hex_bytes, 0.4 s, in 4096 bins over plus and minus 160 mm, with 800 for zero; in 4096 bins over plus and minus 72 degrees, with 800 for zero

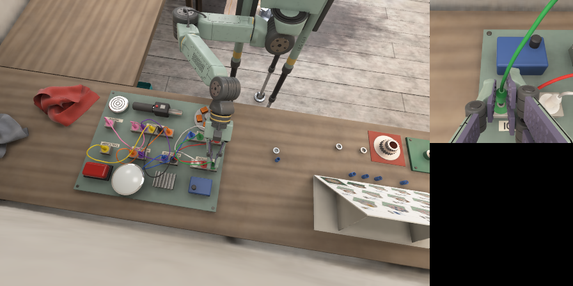R 21 690 190, -11 70 -70, -99 -1 16, 11. Base. Camera 772, 4 94 35, 100 -4 0

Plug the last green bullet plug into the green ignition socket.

78D80085F804802804F49800800800
